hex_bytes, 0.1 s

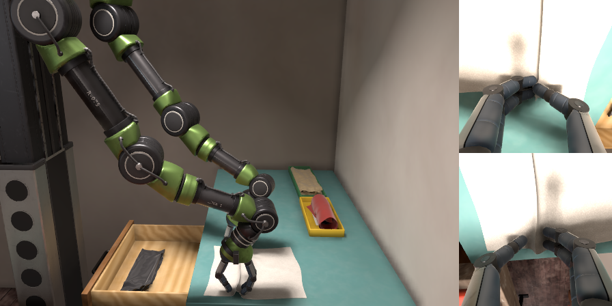R 17 674 945, 1 100 0, 100 -1 -5, 24, tips 0 -22 145, 12 20 146, -12 19 146. L 32 679 1162, 0 100 0, -100 0 6, 0, tips 0 4 139, 12 -7 142, -12 -7 142. Base. Camera 1491, 0 28 96, 100 1 0

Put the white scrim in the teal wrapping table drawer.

80080A800800800800DEB8008117FF8007F28008007EE8008057FC810800800800FFF8007EB802800811803800818802800800800
